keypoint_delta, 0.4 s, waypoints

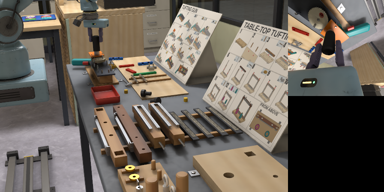R -240 320 1687, -1 100 0, -95 -1 31, 36. Base. Camera 1218, -1 33 94, 100 4 0

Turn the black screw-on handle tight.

R501500486494500548509500448 B500500500
